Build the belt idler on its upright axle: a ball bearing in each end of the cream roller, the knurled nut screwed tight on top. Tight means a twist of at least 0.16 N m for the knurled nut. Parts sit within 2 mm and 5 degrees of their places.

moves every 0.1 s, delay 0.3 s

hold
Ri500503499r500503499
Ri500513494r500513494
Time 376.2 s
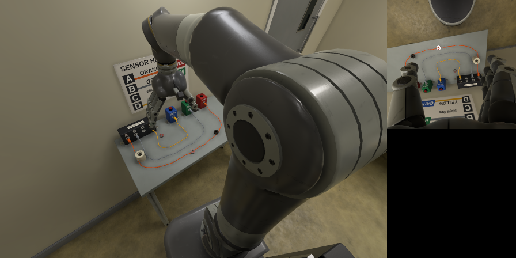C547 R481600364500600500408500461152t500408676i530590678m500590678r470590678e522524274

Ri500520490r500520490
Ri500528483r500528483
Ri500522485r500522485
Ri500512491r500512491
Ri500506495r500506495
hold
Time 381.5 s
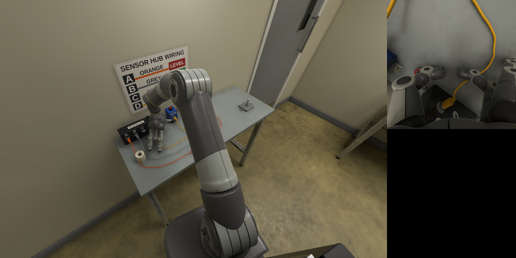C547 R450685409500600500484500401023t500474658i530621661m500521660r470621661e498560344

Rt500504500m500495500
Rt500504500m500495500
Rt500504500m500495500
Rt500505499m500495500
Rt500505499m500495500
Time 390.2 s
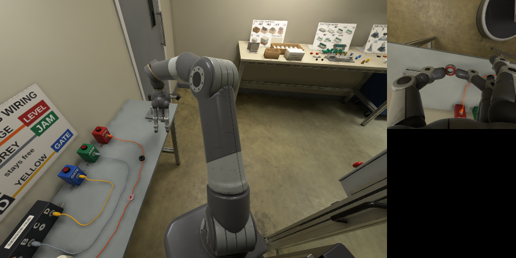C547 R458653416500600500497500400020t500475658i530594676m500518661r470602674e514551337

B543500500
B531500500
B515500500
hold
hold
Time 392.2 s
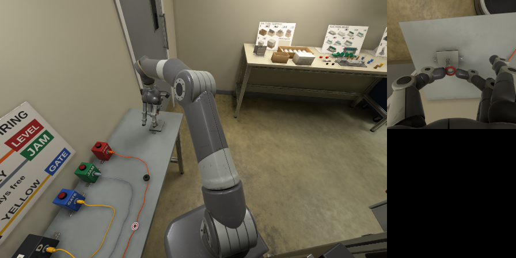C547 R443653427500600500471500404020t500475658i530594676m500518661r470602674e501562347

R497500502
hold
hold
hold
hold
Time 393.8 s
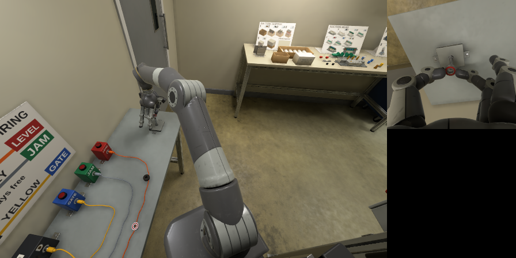C547 R439663430501600500463500407020t500475658i530594676m500518661r470602674e495572352

R500507500
R500507500
R501508500
R501510500
R500512500
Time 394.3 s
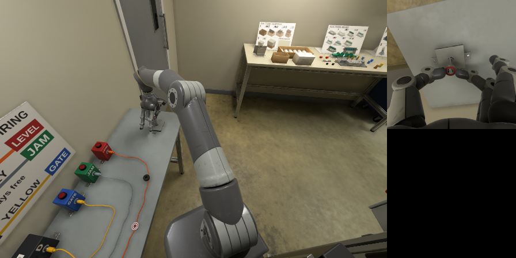C547 R439667430500600500463500407020t500475658i530594676m500518661r470602674e495574353

R500515500
R500517500
R500515500
R500512501
R500508500
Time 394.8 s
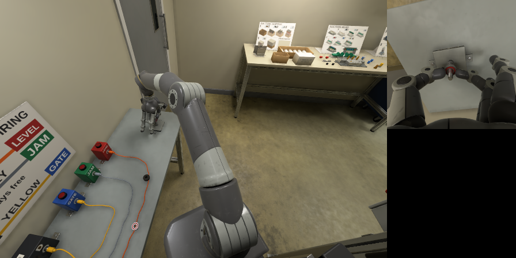C547 R439673430501600500463500407020t500475658i530594676m500518661r470602674e495576354

R500505500
hold
hold
hold
hold
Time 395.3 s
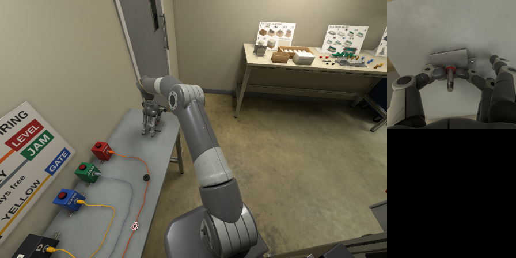C547 R439679430501600500463500407020t500476658i530594676m500518661r470602674e494578355

hold
Rt500503498m500494497r500503498
R500499500t500500499m500499500r500501500
Rt500498500m500502500
R500497500t500497500m500503500
R500489500t500495500m500505500
R500480500t500489501i500513493m500513500r500511493
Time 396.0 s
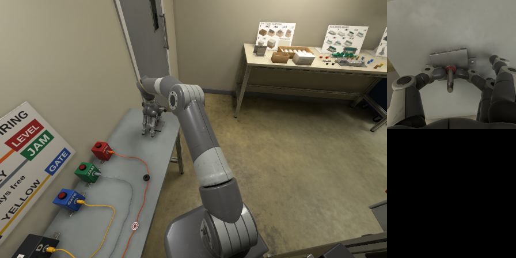C547 R439679430500600500463500407020t500475658i530594676m500518661r470602674e494578355

R500469500t500487506i500517491m500519508r500516489
R500461498t500488507i500522488r500514489
R498460486i500514491r500510492
R494464473i500512491m500503501r500509492
R491475459r500509492
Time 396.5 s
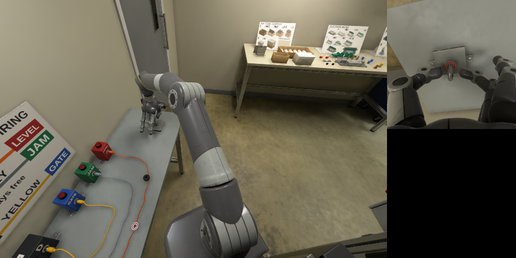C547 R439671430500600500463500407041t500466660i530604671m500531663r470611668e495575354

R489487450i500509492r500505496
R489495446i500505496r500505496
R489497445t500499500i500505496r500505496
R489499446r500502498
R489500446
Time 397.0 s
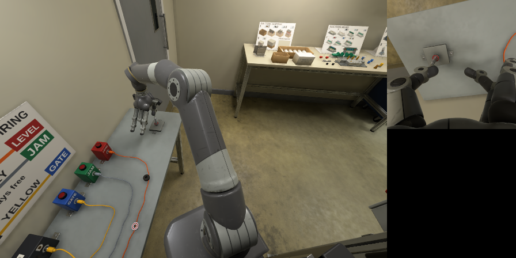C547 R435655414500600501463501407058t500458666i530620661m500540668r470621661e498557342

R489500446
R488500446
R489501446
R489501446
R489501446
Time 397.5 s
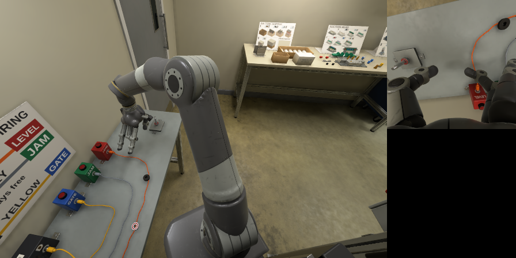C547 R429654383500600501463501407059t500457666i530623658m500540668r470624657e499544327

R489501446
R488501446
R489501446
R489501446
R489501446
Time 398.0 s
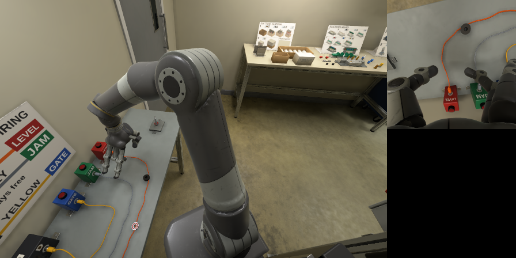C547 R423655353500600500463501407059t500457666i530623658m500540668r470624657e498536314

R489501446
R489501445
R488501446
R488501446
R489501446
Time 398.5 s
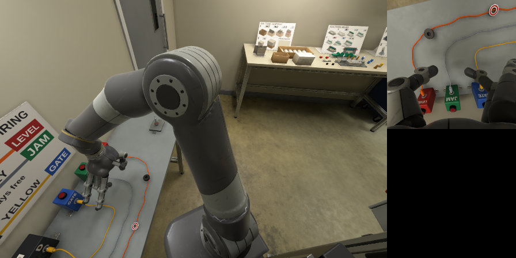C547 R416656323501600500463501407059t500457666i530623658m500540668r470624657e496533303

R489501447
R489501446
R489501446
R489501446
R488501446
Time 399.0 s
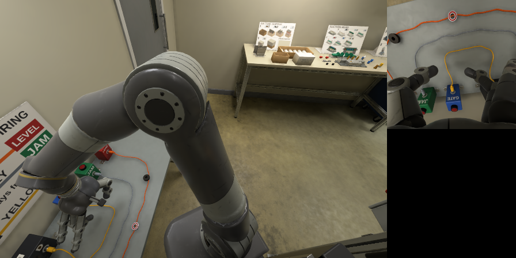C547 R410656293501600500463501407059t500457666i530623658m500540668r470624657e491532296

R489502446
R489502446
R489503446
R489505447
R489507449
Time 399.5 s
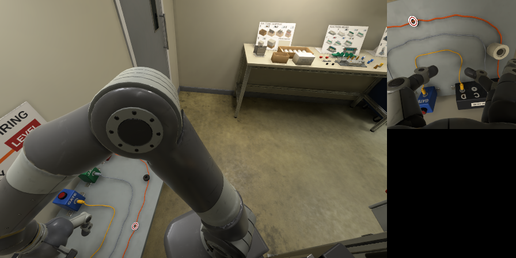C547 R403657263501600500463501407059t500457666i530623658m500540668r470624657e482535290

R490509453
R493512463
R495513474
R497511486
R499508494
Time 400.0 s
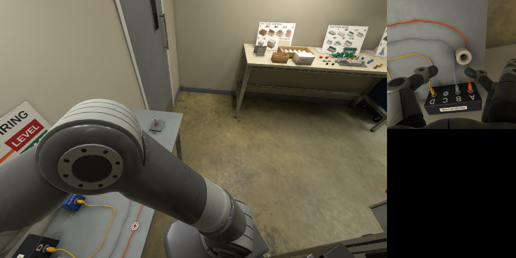C547 R397661234501600500463501407059t500457666i530623658m500540668r470624657e468542281

R500504498
hold
hold
hold
hold
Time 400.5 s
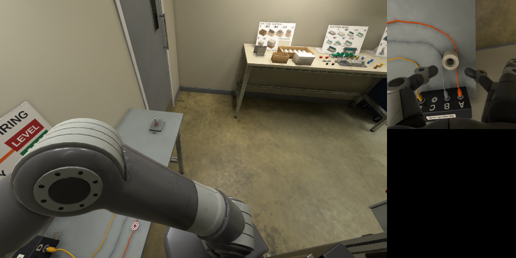C547 R395666226501600500463500407059t500457666i530623658m500540668r470624657e463546277

R501508500
R502517500
R502524501
R501526501
R501522501
R500516500t500503497m500496494
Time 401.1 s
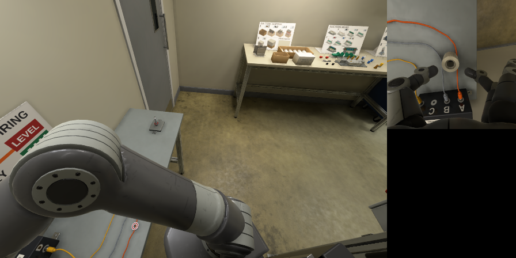C547 R396670226501600500463500407059t500457666i530623658m500540668r470624657e461547277

R500509500t500506492m500495492
R501505500m500495493
R501502500t500503495m500496497
Rt500501497m500495499
Rm500495500
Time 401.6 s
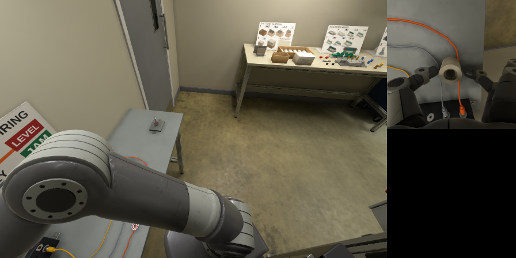C547 R396680226501600500463500407050t500462662i530623659m500535662r470624657e456551276

Rt500500503m500498499
Rt500501505i500499501m500495498r500496503
Rt500505504i500495504m500491496r500493506
Rt500507501i500491507m500490496r500492506
Rt500508498i500491507m500489496r500492506
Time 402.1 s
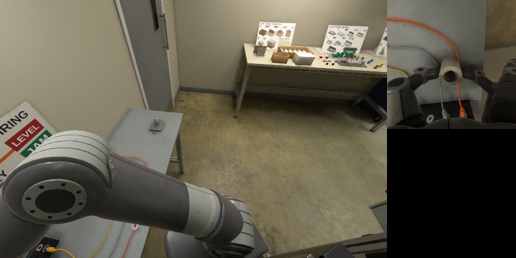C547 R396681226500600500463500407046t500463658i530623659m500531660r470624657e456551276

Rt500509494i500492506r500492506
Ri500492505m500489497r500492505
Ri500492505r500492505
R500496500t500507496i500492505r500492505
R500491501i500492505r500492505
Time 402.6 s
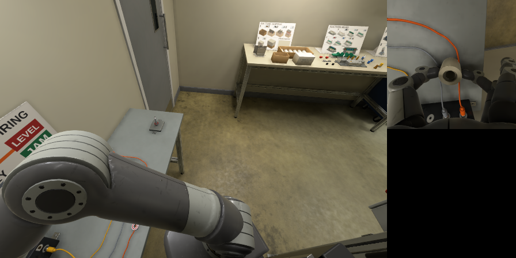C547 R396681226500600500463500407042t500464661i530613666m500530659r470614666e456551276

R501483503r500492505
R502478507r500493504
R504476521
R507479536
R509483546
